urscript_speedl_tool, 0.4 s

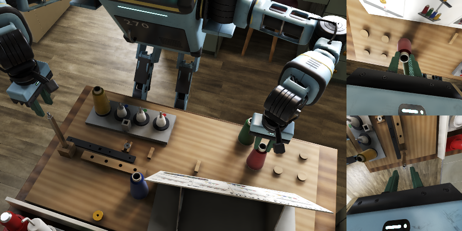R -350 700 530, 1 100 0, -31 1 -95, 32. L 269 842 490, -1 100 0, -96 -1 28, 25. Base. Camera 966, 0 81 58, 100 0 0

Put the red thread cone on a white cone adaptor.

speedl(in_tool([0.000, 0.000, 0.000, 0.00, 0.00, 0.00]), a=5) # right
rq_move(182) # right
speedl(in_tool([-0.017, 0.120, -0.075, 0.00, 0.00, 0.00]), a=5) # left
rq_move(255) # left
set_base([0.000, 0.000, 0.000])
